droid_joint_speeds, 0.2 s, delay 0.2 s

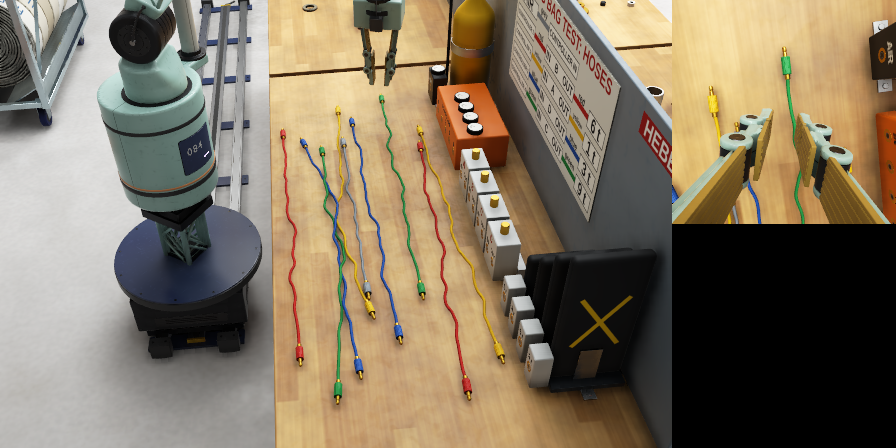R joints -22 26 120 11 36 -97, 591 270 930, -6 10 -99, 94 33 -2, 28. Torso joints 34. Base. Camera 1419 -1261 1895, -41 64 -65, 86 51 -4

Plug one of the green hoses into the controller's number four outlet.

[-0.21, 0.11, 0.05, 0.08, -0.17, -0.23, 0.84, 0.000, 0.000, 0.000, 0.00]
